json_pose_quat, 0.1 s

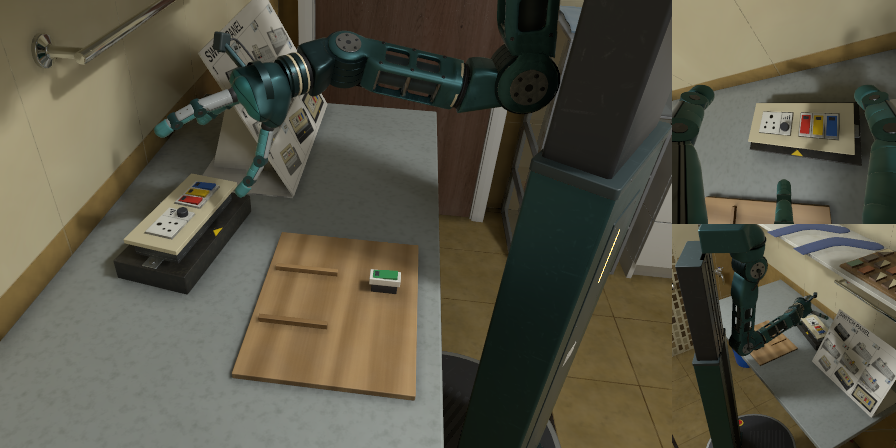R 350 303 179, 50 57 -66, 6 -78 -62, 148, tips 0 -85 153, 74 42 152, -73 42 152. Base. Camera -264 747 572, 51 -63 -59, -77 -64 2
{"arm": {"position": [0.350, 0.303, 0.179], "rotation": [0.327, -0.909, 0.057, -0.253], "gripper": 0.148, "thumb": [0.000, -0.085, 0.153], "index": [0.074, 0.042, 0.152], "middle": [-0.073, 0.042, 0.152]}, "base": [0.000, 0.000, 0.000]}

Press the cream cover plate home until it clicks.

{"done": true}
